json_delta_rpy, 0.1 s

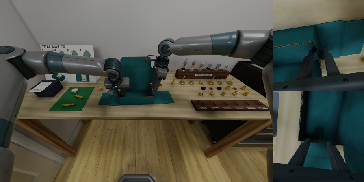R 596 -109 76, 1 13 -99, 100 1 1, 51. L 600 106 31, 38 1 -92, -3 100 0, 28. Base. Head 0 40. Camera 138 0 452, 76 0 -65, 0 -100 0

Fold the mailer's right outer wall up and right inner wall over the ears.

{"right": {"grip": 0.39}, "left": {"position": {"x": -0.2, "y": -0.5, "z": -0.2}, "rotation": {"roll": 0.4, "pitch": 0.9, "yaw": 0.0}}}
